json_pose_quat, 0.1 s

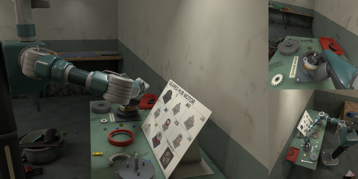R 515 -48 75, -31 30 -90, 66 75 3, 3, tips 15 33 124, 16 58 126, 7 45 63, -10 43 56, -22 42 51. Base. Camera -41 -1104 585, 47 82 -32, 87 -50 1
{"arm": {"position": [0.515, -0.048, 0.075], "rotation": [0.201, -0.344, -0.913, -0.090], "gripper": 0.003, "thumb": [0.015, 0.033, 0.124], "index": [0.016, 0.058, 0.126], "middle": [0.007, 0.045, 0.063], "ring": [-0.010, 0.043, 0.056], "little": [-0.022, 0.042, 0.051]}, "base": [0.000, 0.000, 0.000]}

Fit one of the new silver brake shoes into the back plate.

{"arm": {"position": [0.514, -0.049, 0.073], "gripper": 0.000, "thumb": [0.019, 0.059, 0.113], "index": [0.021, 0.030, 0.112], "little": [-0.022, 0.041, 0.051]}}
